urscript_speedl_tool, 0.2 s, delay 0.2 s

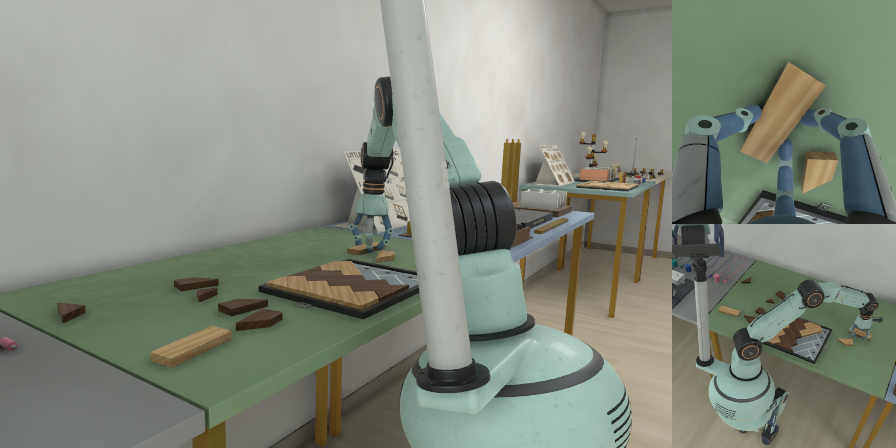R 101 313 1473, -3 100 3, 77 4 -64, 47, tips 0 -37 146, 23 16 145, -23 16 145. Base. Camera 1130, 0 17 99, 100 -2 0

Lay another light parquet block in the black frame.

speedl(in_tool([-0.012, 0.005, -0.068, -0.04, 0.02, -0.05]), a=5)
rq_move(203)
set_thumb([0.000, -0.009, 0.005])
set_index([-0.010, 0.000, -0.002])
set_middle([0.007, 0.001, 0.002])
set_base([0.000, 0.000, 0.00])
